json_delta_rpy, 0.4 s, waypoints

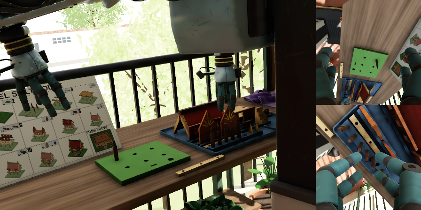R 292 -271 139, 1 0 -100, 68 -74 0, 20, tips 19 -18 131, 19 18 131, -19 19 131, -19 -18 131. L 423 276 258, 2 -21 -98, 100 7 0, 112, tips 19 66 131, 19 -66 131, -19 -66 131, -19 66 131. Base. Camera -298 556 398, 73 -65 -23, -68 -73 -11

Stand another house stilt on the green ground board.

{"right": {"position": {"x": -33.2, "y": -51.6, "z": -33.7}, "rotation": {"roll": -0.2, "pitch": 0.3, "yaw": -0.1}, "index": {"index_x": 0.0, "index_y": 0.1, "index_z": -0.1}, "middle": {"middle_x": 0.0, "middle_y": 0.1, "middle_z": 0.0}, "ring": {"ring_x": 0.0, "ring_y": -0.1, "ring_z": -0.1}}, "left": {"position": {"x": 0.7, "y": 0.5, "z": -0.4}, "rotation": {"roll": 0.0, "pitch": 0.0, "yaw": 0.4}, "grip": 0.99, "index": {"index_x": 0.0, "index_y": 0.6, "index_z": -0.2}, "middle": {"middle_x": 0.0, "middle_y": 0.7, "middle_z": -0.2}, "ring": {"ring_x": 0.0, "ring_y": 0.7, "ring_z": -0.1}}, "base": {"forward": -0.1, "left": 0.1, "turn_left": 0.0}}
